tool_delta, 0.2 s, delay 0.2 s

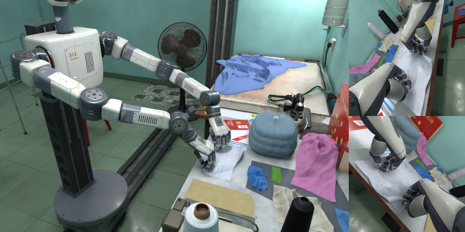R 121 693 876, 1 100 -1, 99 -1 -12, 0, tips 16 42 121, 21 57 124, 4 56 124, -12 56 122, -28 58 109. L 186 694 988, 0 100 -1, -38 1 92, 0, tips 16 -44 120, 20 -54 123, 4 -55 123, -12 -56 122, -28 -58 109. Base. Camera 1484, 0 47 88, 100 0 0

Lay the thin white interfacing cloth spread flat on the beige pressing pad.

R500501502t501512496i500493498m500496499r500497500l500497500 L498499502t499502504i500501502m500504502r500508500l501509500 B500500500
